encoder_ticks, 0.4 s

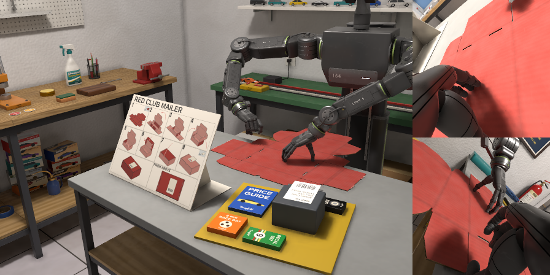R joints 75 84 -109 105 153 -36 -99, 402 -299 36, 12 30 -95, 36 87 32, 26, tips 14 13 91, 13 66 91, 5 36 62, -8 34 56, -18 32 50. L joints 90 14 -122 91 72 -22 25, 486 -73 12, 1 -1 -100, -40 92 -1, 81, tips 13 9 103, 18 -90 103, 4 -94 104, -11 -90 102, -24 -88 86. Torso joints 736. Base. Camera 1831 447 645, -77 -53 -36, -56 83 -4
2901,3009,808,3243,3790,1636,920,26,14,13,91,13,66,91,5,36,62,-8,34,56,-18,32,50,3075,2204,659,3081,2863,1803,2338,81,13,9,103,18,-90,103,4,-94,104,-11,-90,102,-24,-88,86,736,0,0,2048

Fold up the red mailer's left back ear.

2970,2964,703,3252,3636,1713,1064,26,14,13,91,13,66,91,5,36,63,-8,34,56,-18,32,50,3062,2202,652,3071,2861,1806,2336,73,16,7,103,18,-89,105,3,-69,107,-11,-90,102,-24,-88,86,736,0,0,2048
